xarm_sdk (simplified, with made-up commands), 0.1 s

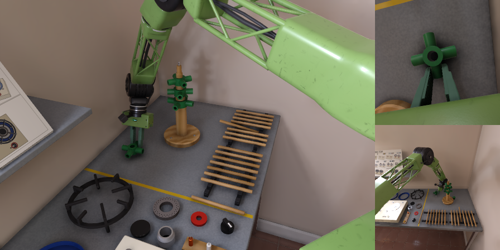R 924 275 13, -25 24 -94, 69 73 0, 21. Base. Camera 24 465 688, 76 -35 -54, -43 -90 -3
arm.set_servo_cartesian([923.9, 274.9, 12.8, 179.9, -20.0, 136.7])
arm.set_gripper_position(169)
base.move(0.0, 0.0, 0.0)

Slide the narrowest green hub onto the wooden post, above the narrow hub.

arm.set_servo_cartesian([924.6, 269.9, 55.8, 179.9, -20.0, 135.7])
arm.set_gripper_position(0)
base.move(0.1, -0.2, 0.0)
